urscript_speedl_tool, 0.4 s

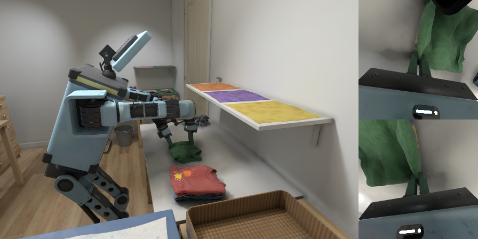R 68 563 1180, 7 98 -16, -31 17 93, 7. L -57 564 1140, 37 93 -6, 32 -19 -93, 7. Base. Camera 598, 0 33 95, 100 1 0

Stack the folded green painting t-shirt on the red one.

speedl(in_tool([0.002, -0.025, -0.057, -0.03, -0.09, 0.00]), a=5) # right
rq_move(242) # right
speedl(in_tool([0.018, 0.025, -0.049, 0.06, 0.08, 0.01]), a=5) # left
rq_move(244) # left
set_base([0.000, 0.000, 0.000])
